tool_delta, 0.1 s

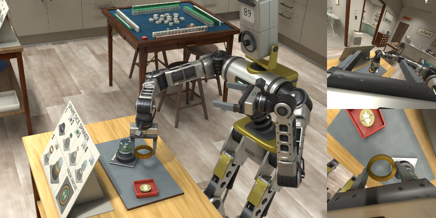R -51 1048 1500, -1 100 -1, -100 -1 0, 74. L 221 689 1326, -88 7 48, 47 -13 87, 110. Base. Camera 1155, 1 49 87, 100 -3 0

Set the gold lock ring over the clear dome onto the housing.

R476527472501500491493 L500500500 B500500500
